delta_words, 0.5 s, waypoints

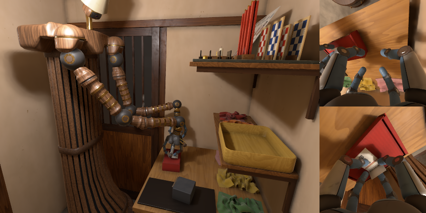R 102 714 1213, -19 98 7, -97 -20 13, 44, tips 0 -30 177, 33 0 179, 0 33 179, -33 0 179. L 175 649 1392, 5 96 -26, -23 26 94, 70, tips 0 45 179, 45 0 179, 0 -45 179, -45 0 179. Base. Camera 1624, 0 26 96, 100 -2 0

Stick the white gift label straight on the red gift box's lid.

R left 9 down 4 away 1 tipright 1 open 34t500475503i509500500m500510500r490500500 L right 0 open 1t500500500i500500500m500500500r500500500 B500500500
